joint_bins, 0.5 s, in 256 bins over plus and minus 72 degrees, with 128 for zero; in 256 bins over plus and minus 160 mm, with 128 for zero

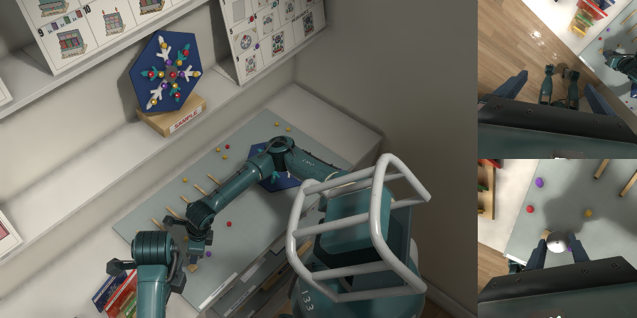R joints 64 42 -78 105 63 -84 47, 465 -161 63, 15 3 -99, 24 -97 1, 43. L joints 112 32 -77 99 -67 110 -107, 401 115 388, 0 0 -100, 0 -100 0, 110. Torso joints 366. Base. Camera 139 481 1354, 18 -61 -77, -96 -27 -1

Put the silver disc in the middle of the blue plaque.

117 169 135 146 132 139 130 76 128 128 128 128 128 128 128 255 128 128 128 128
